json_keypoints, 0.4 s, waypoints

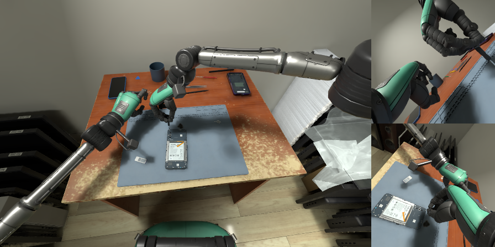R 479 64 844, -11 -15 -98, 10 98 -16, 0, tips 16 37 124, 21 50 122, 4 48 119, -9 33 67, -19 34 62. L 578 161 825, 73 -24 -63, -54 37 -76, 10, tips 17 -29 107, 18 -65 108, 7 -44 74, -10 -41 65, -21 -40 59. Base. Head 0 44. Camera 149 0 1257, 60 0 -80, 0 -100 0
{"right": {"points": [493.0, 81.8, 962.1, 478.5, 53.7, 845.9, 480.5, 73.4, 842.6], "thumb": [16.4, 37.2, 124.0], "index": [20.7, 50.1, 122.0], "middle": [4.0, 48.0, 119.2], "ring": [-8.7, 32.8, 67.2], "little": [-19.5, 33.8, 62.2]}, "left": {"points": [489.7, 189.8, 900.8, 569.7, 166.3, 813.2, 586.0, 155.2, 836.4], "thumb": [17.2, -29.0, 106.6], "index": [17.7, -65.1, 107.6], "middle": [6.7, -43.7, 73.6], "ring": [-9.6, -40.7, 65.5], "little": [-20.9, -39.6, 59.3]}, "base": [0.0, 0.0, 0.000], "head": [0.003, 0.766]}

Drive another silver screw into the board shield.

{"right": {"points": [498.0, 77.6, 961.8, 476.2, 54.6, 845.7, 483.6, 72.9, 842.4], "thumb": [16.3, 44.1, 121.8], "index": [20.4, 46.6, 120.8], "middle": [4.5, 45.9, 118.2], "ring": [-8.8, 32.0, 67.8], "little": [-19.0, 33.4, 62.5]}, "left": {"points": [489.8, 189.8, 900.8, 569.8, 166.4, 813.2, 586.0, 155.4, 836.1], "middle": [6.7, -43.7, 73.8], "ring": [-9.6, -40.7, 65.1], "little": [-20.7, -39.5, 59.3]}, "base": [0.0, 0.1, 0.000], "head": [0.004, 0.766]}
